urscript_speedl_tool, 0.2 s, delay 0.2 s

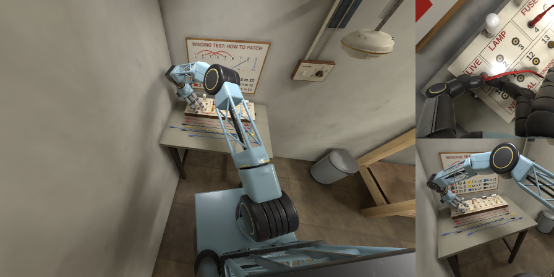R -123 733 908, 35 92 18, 52 -3 -85, 3, tips 0 -15 157, 30 126 155, 0 11 160, -30 126 155. Base. Camera 787, 0 81 59, 100 0 0

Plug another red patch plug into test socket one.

speedl(in_tool([-0.007, 0.001, 0.013, 0.00, 0.00, 0.00]), a=5)
rq_move(255)
set_thumb([0.000, 0.000, 0.000])
set_index([0.000, 0.000, 0.000])
set_middle([0.000, 0.000, 0.000])
set_ring([0.000, 0.000, 0.000])
set_base([0.000, 0.000, 0.00])
